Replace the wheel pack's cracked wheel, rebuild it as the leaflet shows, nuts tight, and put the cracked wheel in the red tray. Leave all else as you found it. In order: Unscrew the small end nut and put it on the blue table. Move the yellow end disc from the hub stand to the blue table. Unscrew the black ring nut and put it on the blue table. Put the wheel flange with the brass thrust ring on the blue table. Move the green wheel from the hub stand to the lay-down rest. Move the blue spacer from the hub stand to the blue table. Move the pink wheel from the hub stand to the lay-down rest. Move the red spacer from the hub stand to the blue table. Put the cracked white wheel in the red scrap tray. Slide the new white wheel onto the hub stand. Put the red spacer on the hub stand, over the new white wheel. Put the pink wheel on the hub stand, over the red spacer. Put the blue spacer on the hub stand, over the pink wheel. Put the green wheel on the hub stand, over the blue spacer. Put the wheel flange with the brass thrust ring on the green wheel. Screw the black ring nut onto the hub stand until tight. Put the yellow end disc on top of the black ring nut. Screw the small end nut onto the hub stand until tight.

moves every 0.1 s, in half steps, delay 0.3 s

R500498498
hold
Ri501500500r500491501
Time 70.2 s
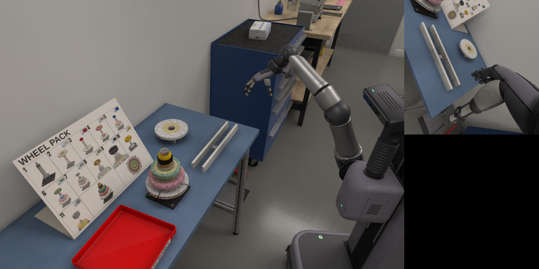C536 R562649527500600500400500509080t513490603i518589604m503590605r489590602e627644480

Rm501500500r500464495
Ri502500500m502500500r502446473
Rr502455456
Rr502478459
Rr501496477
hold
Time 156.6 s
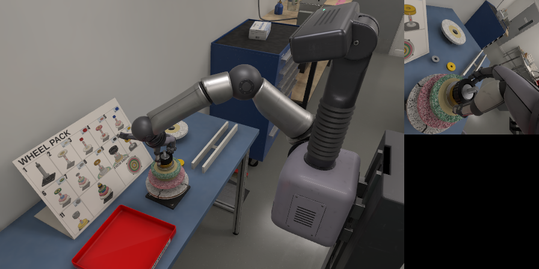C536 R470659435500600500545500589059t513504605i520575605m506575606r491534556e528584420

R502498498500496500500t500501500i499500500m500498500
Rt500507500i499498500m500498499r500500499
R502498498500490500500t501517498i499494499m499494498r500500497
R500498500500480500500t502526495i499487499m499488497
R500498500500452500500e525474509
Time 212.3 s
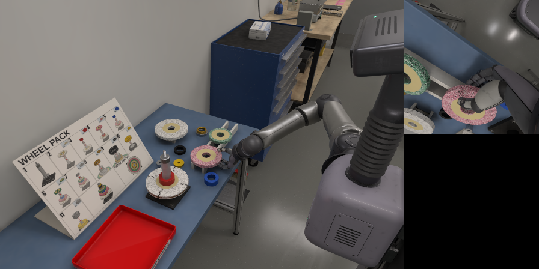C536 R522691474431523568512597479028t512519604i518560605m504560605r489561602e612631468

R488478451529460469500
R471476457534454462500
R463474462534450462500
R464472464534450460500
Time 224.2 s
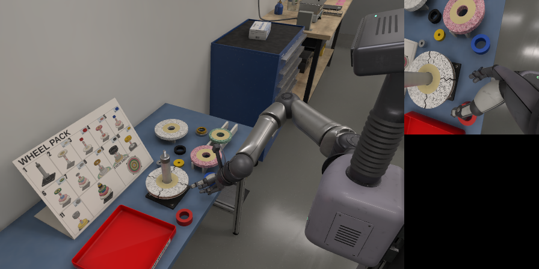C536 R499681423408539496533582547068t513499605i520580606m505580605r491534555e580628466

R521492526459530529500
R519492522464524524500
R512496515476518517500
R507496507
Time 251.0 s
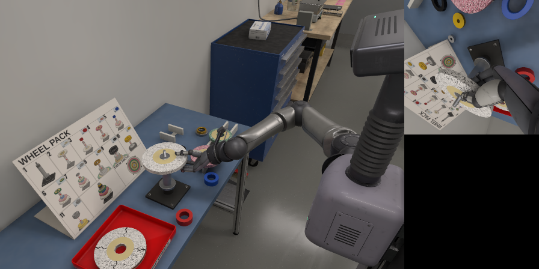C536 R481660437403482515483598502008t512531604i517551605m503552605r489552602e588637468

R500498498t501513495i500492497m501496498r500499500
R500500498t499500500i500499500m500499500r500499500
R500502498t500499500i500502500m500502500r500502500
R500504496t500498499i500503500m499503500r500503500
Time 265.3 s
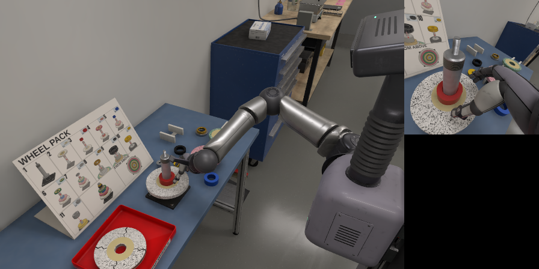C536 R484674434446584504510501600070t512498605i520581605m505580605r491534555e560614454

R558510536462540535500e581532543
R551514539462542537500e583536539
R549512539460544537500e584538533
R548512537460544537500
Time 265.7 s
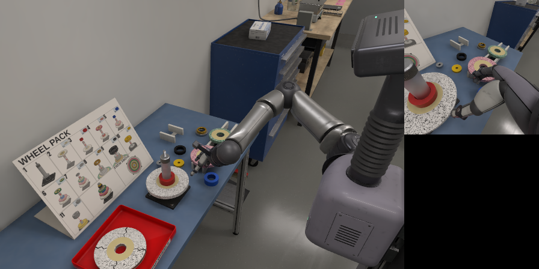C536 R498672439433574501527523594070t512498605i520581605m505580605r491534555e575616463

R548512537460542537500
R548514537462542537500
R546514537462542537500
R546514535462542537500
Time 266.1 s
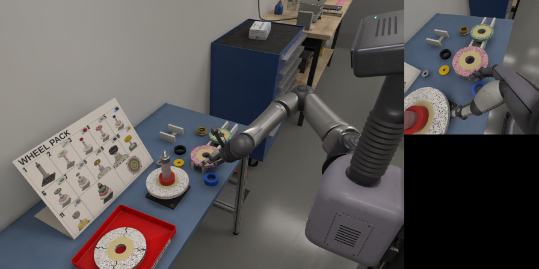C536 R507674447418557505541553574070t512498605i520581605m505580605r491534555e591623468

R546512535462542537500
R546512535460542537500
R546512535460542537500
R544512535460542537500
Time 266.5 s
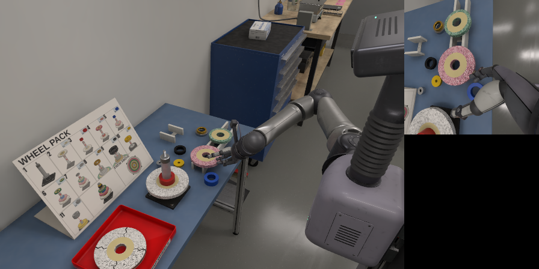C536 R515676454410539516542578546070t512498605i520581605m505580605r491534555e607627469

R544512533462542537500
R540512532464540534500
R535510528469534530500
R529508521474526523500
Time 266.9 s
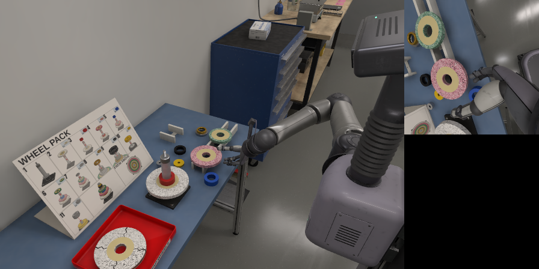C536 R523678461409524533530594514070t512498605i520581605m505580605r491534555e622630466

R517504512483516514500
hold
hold
hold
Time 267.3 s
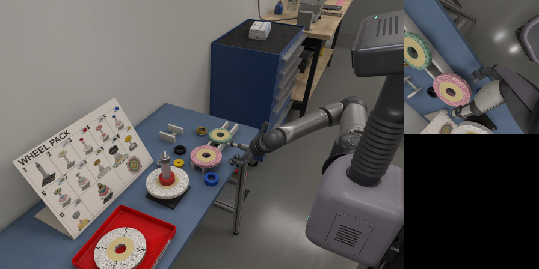C536 R529679466413517545515599493070t512498605i520581605m505580605r491534555e631631463

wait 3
Rt500498500i500502500m500501500r500499504
Rt500495500i499506500m499504501r500501521
Rt500493499i498508499m498508500r498523543
Rt500493499m498508500r498546542
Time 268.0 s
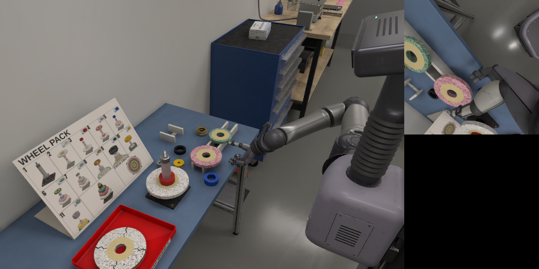C536 R529679466413516546515599492070t512498605i520581605m505580605r491534556e631631463

Rr497554526
Rr500534507
Rr500518499
Rr501507498
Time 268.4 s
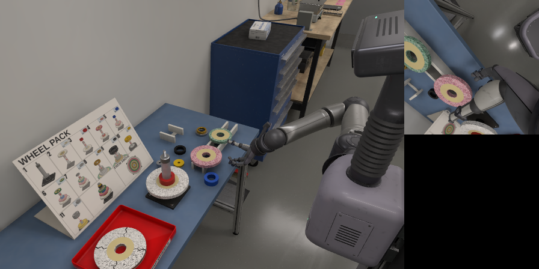C536 R529679466413516546515599492080t512490603i518589604m504589605r489571604e631631463

R498508500t500510501i500492501m500492500r500494499
R494522503t500517501i500488501m500488500r500490499
R491536505500502500500i500487501m500489500r500489500
R487542506t500512500i500489500m500488500r500489500
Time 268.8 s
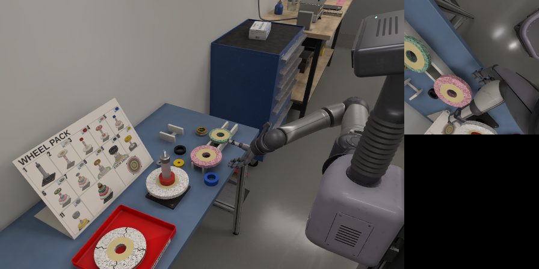C536 R529680466413516546515599492080t512491603i518587605m503588605r489587602e631631463

R485542506t500513500i500489500m500488500r500488500
R483540508502500502500t500513500i500490500m500488500r500488500
R475532513t500506500i500489500m500488500r500488500
R464518518502500504500t500503500i500495500m500495500r500495500
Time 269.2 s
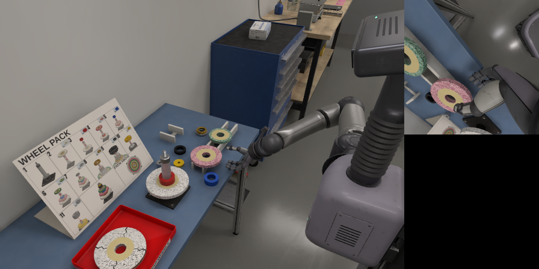C536 R527687468413516547514599492050t512509604i518571606m503572606r489572602e627631465

R454508523502500504500t500502500i500494500m500494500r500495500
R450500524503500506500t500503500
R458500521t500501500m500499500
Rt501507499i500495499m500497499
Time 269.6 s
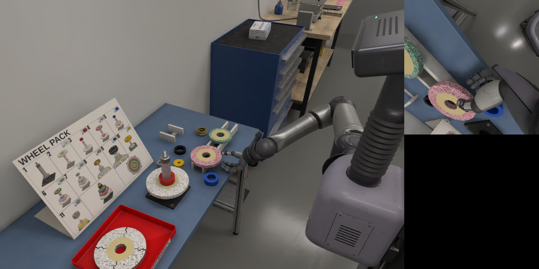C536 R521691471413514547512599494033t512517604i518562606m503562606r489562602e620632467

Rt500501500i500500499m500499500
Ri500501500
R500498498
hold
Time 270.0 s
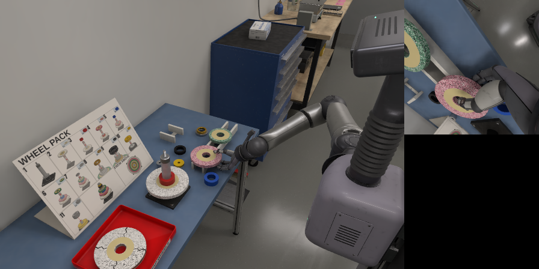C536 R516691474413512547511599494024t513521604i518557605m504559605r489560602e615632468

Rt500504500i500495500m500495500r500495500
Rt500505500i500494500
Ri500494500m500494500r500495500
Rt500504500i500494500m500494500r500494500
R500500498t500504500i500499500m500499500
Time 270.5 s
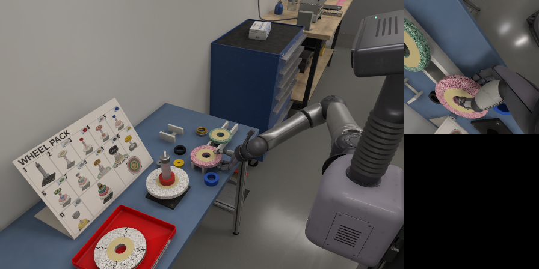C536 R516691474413512547511599494021t513522604i518556606m504556606r489556602e615632468

Rt500504500r500494500
R500500498t500504500r500499500
Rt500504500
R500498498503500506500t500504500
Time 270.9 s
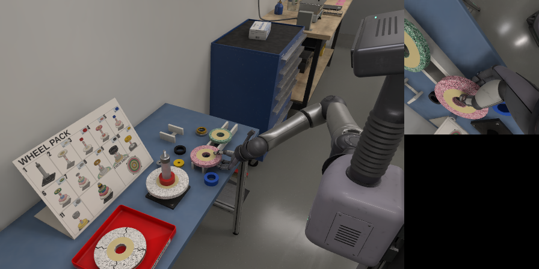C536 R516691474413512547511599494013t513527604i518553606m503553606r489552603e615632468

R500496498508500515500t500505500
R500492498513500523500t501508497i500493498m500496498r501496499
R502486498515500526500t502517493i499487496m500493497r501495498
R502474498513500525500t503524488i499483494m500490496r501493497
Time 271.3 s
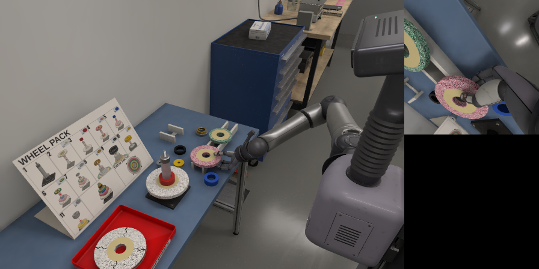C536 R516691474412508547507600496011t513530605i518554606m503554606r489553603e616632468

R502458496508500517500t503524488i499485494m500492497
R498436496505500509500t503525488r500496499
R495414494r500498499
R486400485502496502500
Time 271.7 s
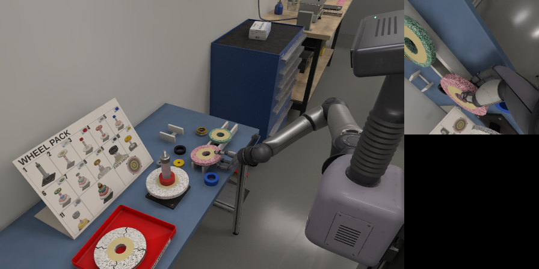C536 R516687474412492547493600504008t513531604i517551605m503551605r490551602e618633467

R475398473500492502500
R461402458500488502500
R450406447500486502500
R443410442500484502500
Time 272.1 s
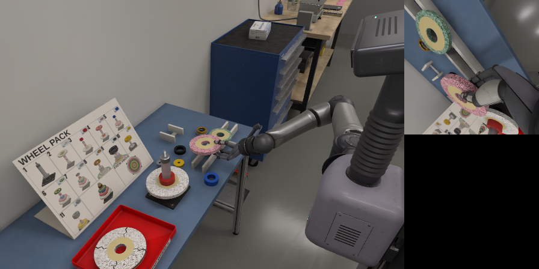C536 R514671472411490545491600505008t513531604i517551605m503551605r489551602e621630467

R439414438500484500500e443480512
R436424435500482500500e435482509
R429440427500482502500
R425458422502480502500
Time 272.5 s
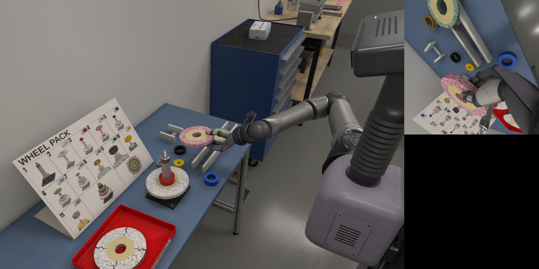C536 R504655462408490537491600504008t513531604i517551605m503551605r489551602e614626468

R420478416500478502500
R425492422500478502500
R434500431500482502500
R454502449500486502500
